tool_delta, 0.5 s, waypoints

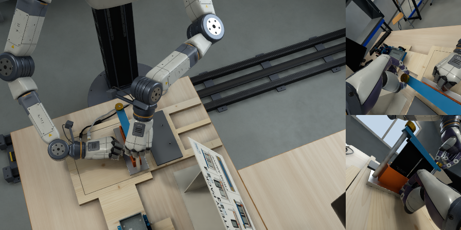R -153 1302 587, 66 75 7, 75 -66 9, 0, tips 21 44 80, 17 48 124, 6 44 74, -10 40 66, -23 39 60. L -93 1146 519, -1 100 0, 22 0 98, 5, tips 3 -31 124, 27 -58 125, 6 -45 70, -10 -42 62, -22 -41 56. Camera 1340, 2 87 49, 100 -2 0

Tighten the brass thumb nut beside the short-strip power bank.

R501491508502500500500t500500500i503485493m500500500r500500500l500500500 L498497502500500500507t500505500i500493500m500500500r500500499l500500500
